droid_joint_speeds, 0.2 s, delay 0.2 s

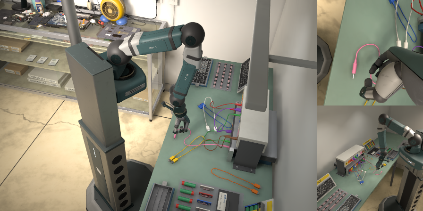R joints 53 61 132 -26 -55, 223 -245 44, -49 -18 -86, 87 -6 -48, 6, tips 17 31 105, 19 59 105, 7 43 73. Torso joints 838. Base. Camera -527 -981 1255, 46 56 -69, 77 -63 0

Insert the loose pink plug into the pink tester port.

[0.21, 0.17, 0.18, -0.77, 0.95, 0.89, 0.000, 0.000, 0.000, 0.000, 0.000, 0.000, 0.000, 0.000, 0.000, 0.000, 0.000, 0.000, 0.00]
